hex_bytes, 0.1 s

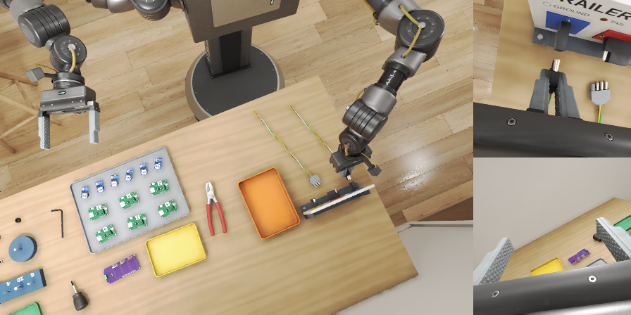R -382 729 188, 8 7 -99, -99 15 -7, 110. L 351 1046 168, 13 94 -32, -92 0 -38, 9. Camera 1099, 0 98 20, 100 0 0

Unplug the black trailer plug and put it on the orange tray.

8008008087FF8008000007D28097F6800800801FFA
